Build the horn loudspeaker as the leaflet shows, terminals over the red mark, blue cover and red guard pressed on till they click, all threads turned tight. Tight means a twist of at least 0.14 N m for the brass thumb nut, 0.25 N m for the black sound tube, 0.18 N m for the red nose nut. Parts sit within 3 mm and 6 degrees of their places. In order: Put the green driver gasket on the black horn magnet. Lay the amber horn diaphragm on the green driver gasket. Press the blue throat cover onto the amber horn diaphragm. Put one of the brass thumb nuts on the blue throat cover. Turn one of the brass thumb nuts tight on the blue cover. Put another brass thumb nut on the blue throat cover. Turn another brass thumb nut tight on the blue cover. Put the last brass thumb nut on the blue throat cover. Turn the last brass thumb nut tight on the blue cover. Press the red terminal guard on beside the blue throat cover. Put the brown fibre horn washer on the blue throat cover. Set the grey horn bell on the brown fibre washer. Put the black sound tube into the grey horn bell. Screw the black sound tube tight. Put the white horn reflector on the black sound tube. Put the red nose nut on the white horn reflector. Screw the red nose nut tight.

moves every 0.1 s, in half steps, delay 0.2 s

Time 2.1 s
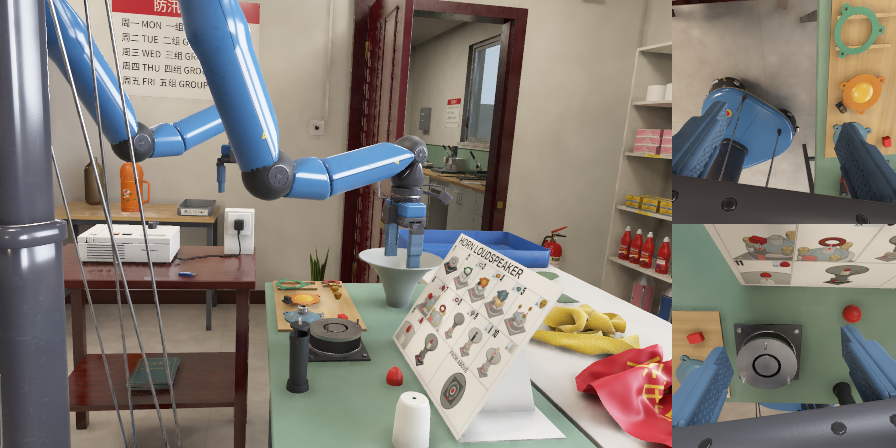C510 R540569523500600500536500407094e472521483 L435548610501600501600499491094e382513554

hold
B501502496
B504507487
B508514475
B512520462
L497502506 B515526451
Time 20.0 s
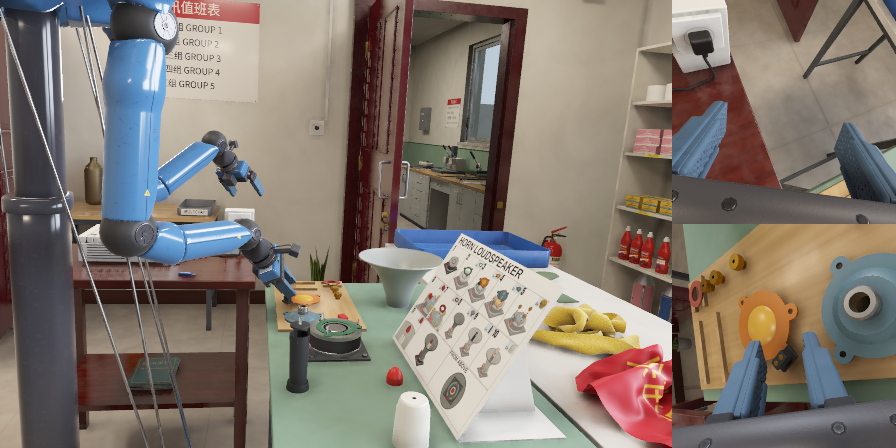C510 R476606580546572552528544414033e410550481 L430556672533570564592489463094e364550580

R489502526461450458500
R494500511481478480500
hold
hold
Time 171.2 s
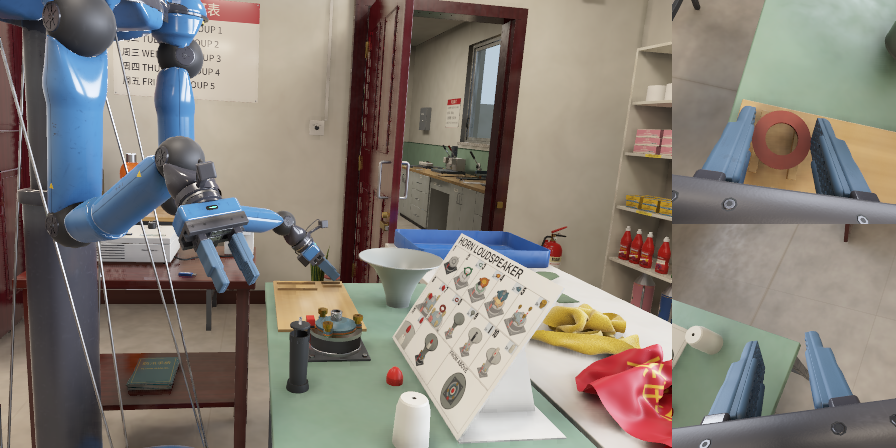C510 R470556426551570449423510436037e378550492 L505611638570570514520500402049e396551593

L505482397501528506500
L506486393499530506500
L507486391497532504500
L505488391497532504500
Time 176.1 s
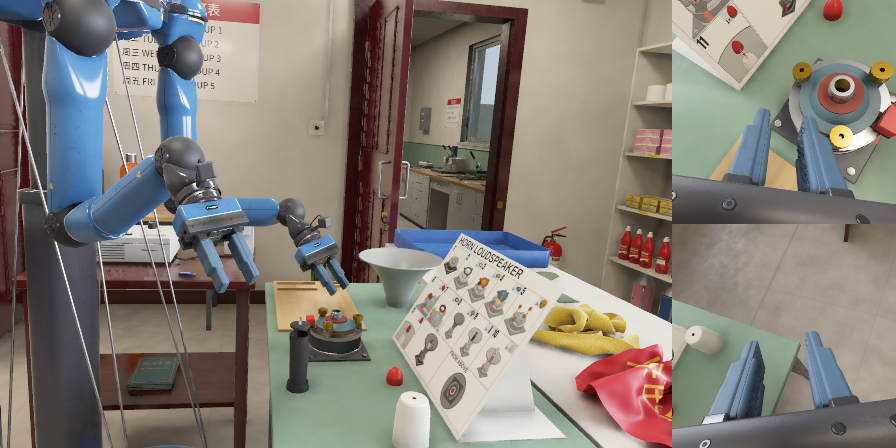C510 R470556426551570449423510436037e378550492 L509593547558569458423531444026e398551594

L510486585531502477500
L508488585532502480500
L508488585532502482500
L508488585532502482500
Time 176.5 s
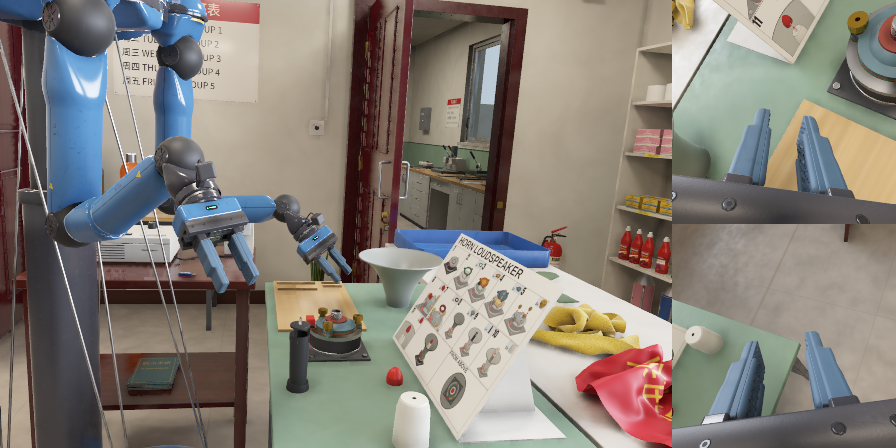C510 R470556426551570449423510436037e378550492 L511591565569566471429555456026e391550595

L508486585534500482500
L508486585534500484500
L508486585533500486500
L508488583535500486500
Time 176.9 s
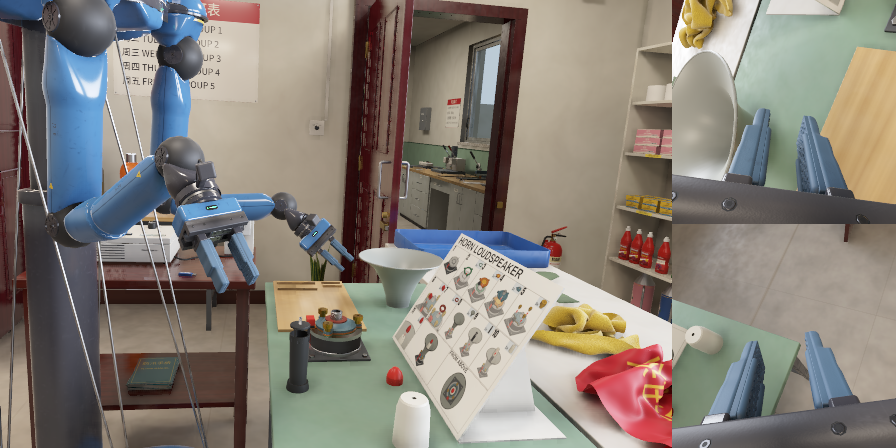C510 R470556426551570449423510436037e378550492 L513588584578561486438574473026e387550594

L506488574533500488500
L504490562526498491500
L503494537513498494500
hold
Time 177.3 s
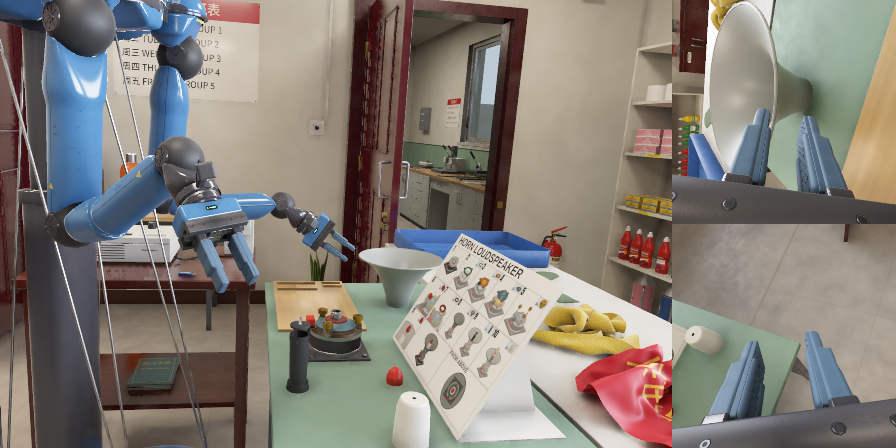C510 R470556426551570449423510436037e378550492 L515585602584554499446584494026e386550593

hold
hold
hold
L514506503
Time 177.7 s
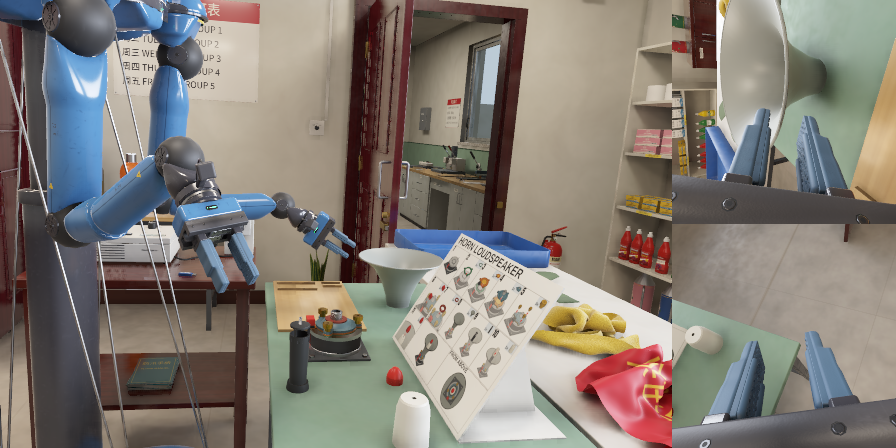C510 R470556426551570449423510436037e378550492 L515584607586552503448586498026e386550592

L530514504
L534518504
L532518504
L528516503
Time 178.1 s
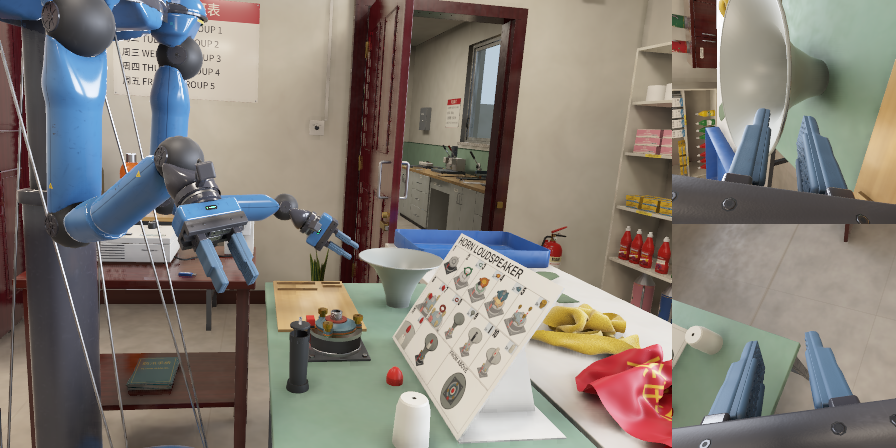C510 R470556426551569449423510436037e378550492 L519586607586552503448586498026e390550593

L524514501
L522512500
L520510502
L512506502
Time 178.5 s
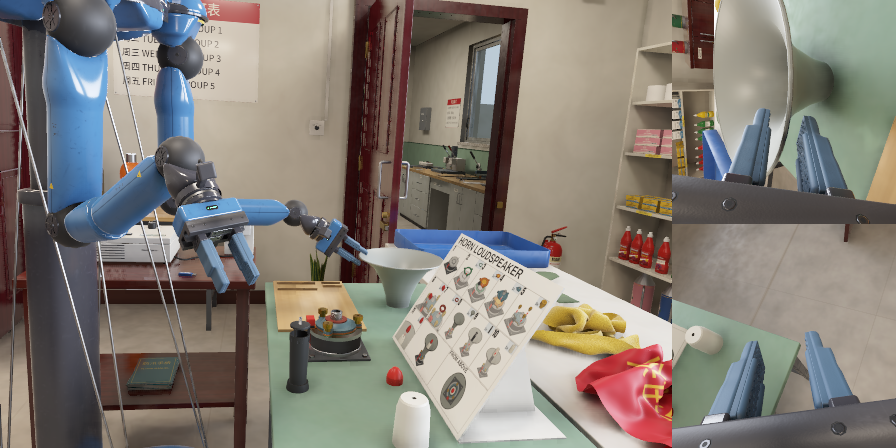C510 R470556426551570449423510436037e378550492 L525590607586552503448586498026e396551594

hold
L498500500
L498500500502500500474
hold
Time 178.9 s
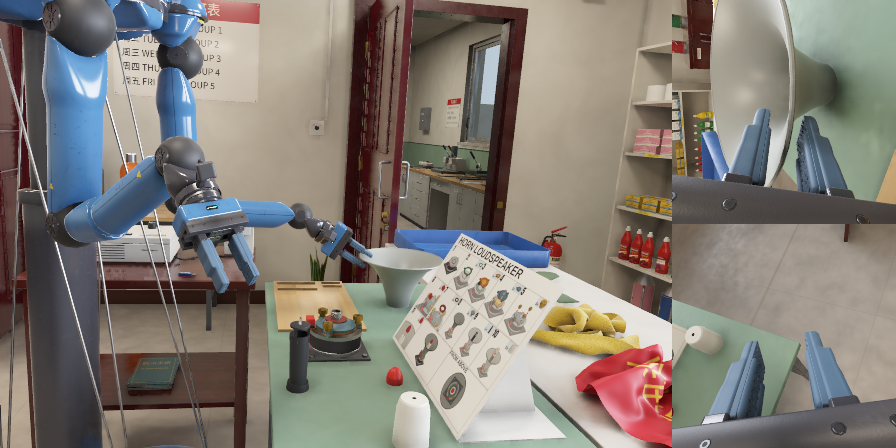C510 R470556426551570449423510436037e378550492 L528591608586552503448586498026e399551594

hold
hold
hold
hold
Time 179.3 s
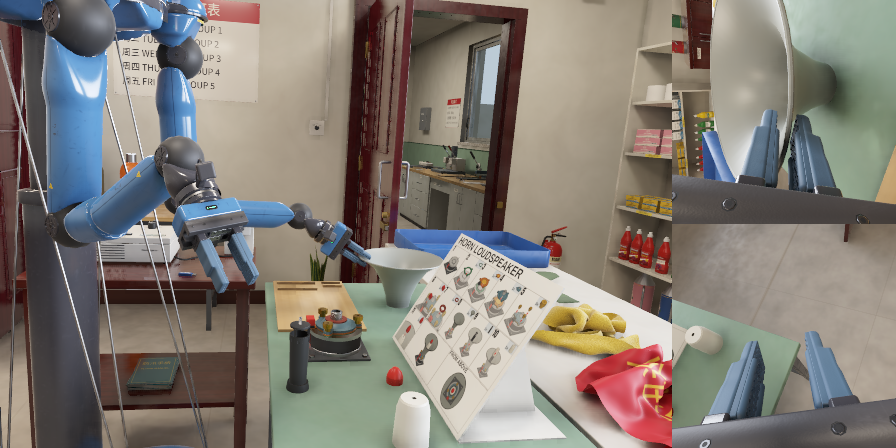C510 R470556426551570449423510436037e378550492 L528591608586552503448586499005e399551594

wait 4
L502502500
hold
hold
hold
L500480500498500500500
L499458496498502500500
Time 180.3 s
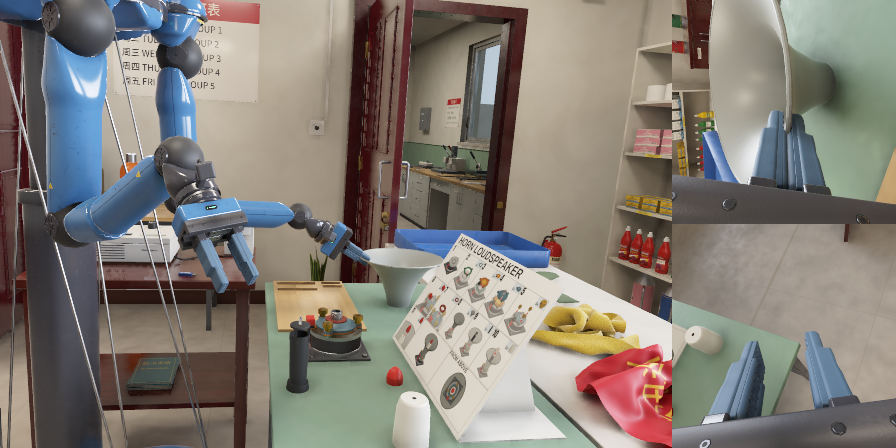C510 R470556426551569449423510436037e378550492 L528591608586552503448586499005e399551594

L489450473500512500500
L472454446502522500500
L459460427502528500500
L457466416502534500500
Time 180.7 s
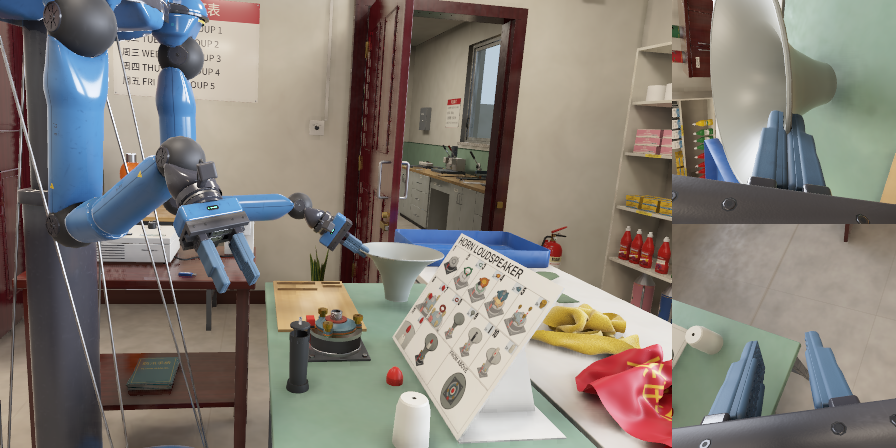C510 R470556426551570449423510436037e378550492 L526584604584554498446584502005e398551594

L455470414502536500500
L455470414500534500500
L453470414498536500500
L453470414498536498500
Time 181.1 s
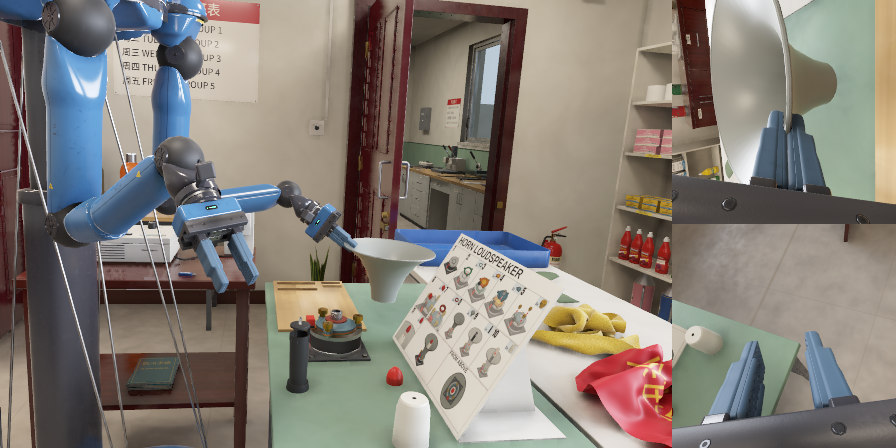C510 R470556426551570449423510437037e378550492 L516577586580556478446583517005e390550594

L453470414499536496500
L453470414499536496500
L451470413499536496500
L453470416497534495500
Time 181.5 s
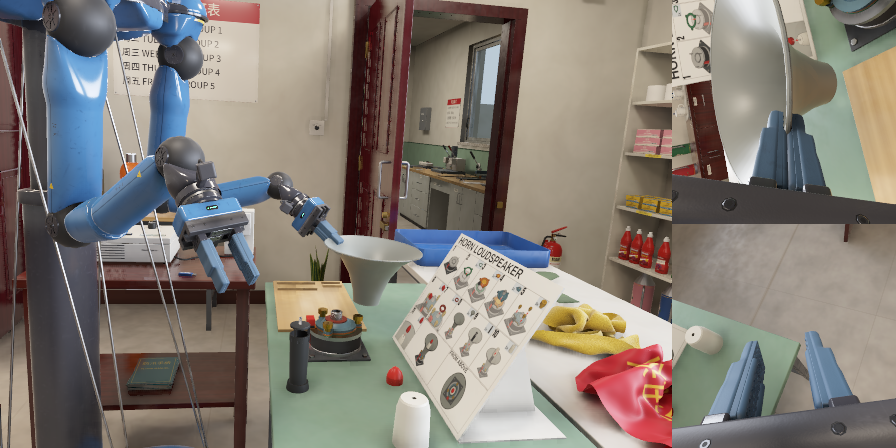C510 R470556426551570449423510437037e378550492 L505571567571556457453583531005e385550594

L455470418495534493500
L457474425495532493500
L471496450495520495500
L486518477496510497500
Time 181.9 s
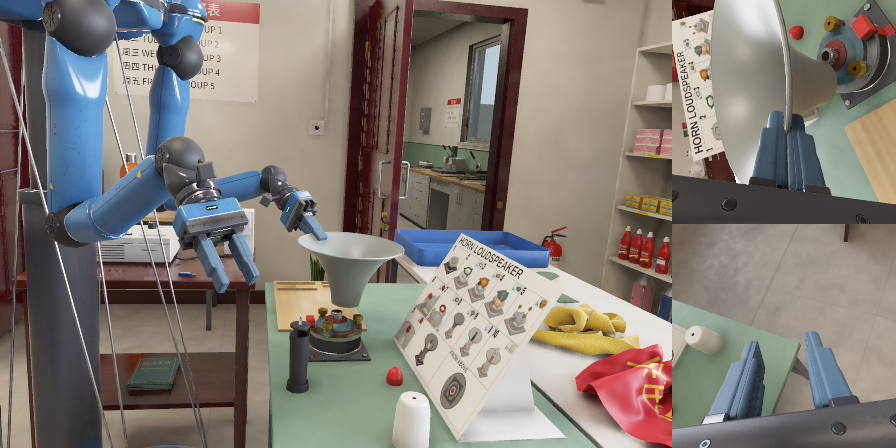C510 R470556426551570449423510437037e378550492 L495565550558554439465584541005e383549596

L495518493
L498506498
hold
hold
